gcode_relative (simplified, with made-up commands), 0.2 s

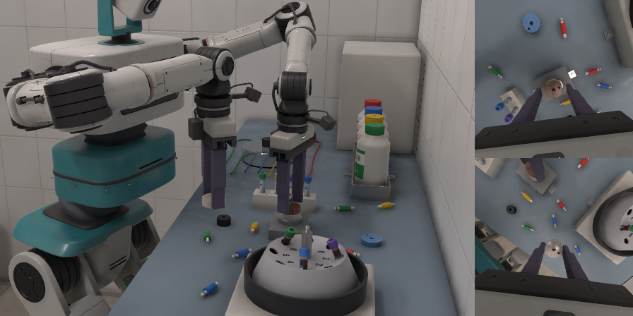R 361 -96 143, 0 0 -100, 76 -65 0, 45. L 427 118 72, 0 0 -100, 0 -100 0, 64. Base. Camera 960 -1063 589, -47 83 -31, 87 49 1

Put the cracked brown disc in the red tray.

T1 G91 G1 X0.0 Y0.0 Z0.0 A0.0 B0.0 C0.0 S35.2
T2 G91 G1 X0.1 Y0.2 Z-4.7
